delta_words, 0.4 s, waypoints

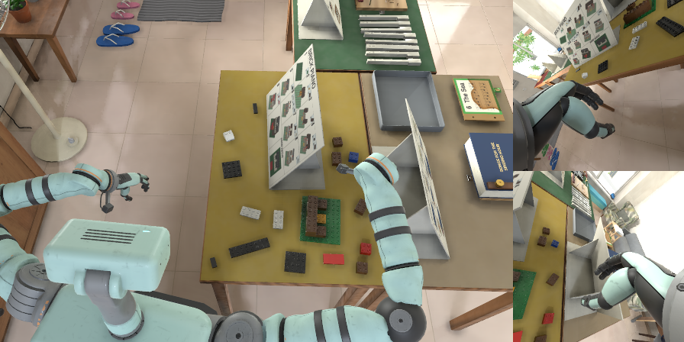R 313 916 511, 4 100 -4, 66 0 75, 44, tips 12 11 105, 18 68 105, 3 68 105. L -359 1097 581, 0 100 0, -75 0 -66, 39, tips 12 -13 104, 18 -65 105, 3 -65 105. Base. Camera 2014, 0 86 52, 100 0 0

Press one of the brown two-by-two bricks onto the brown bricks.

R away 1 close 1t500500500i500500500m500500500 L right 0 open 1t500500500i500499500m500499500 B498406630
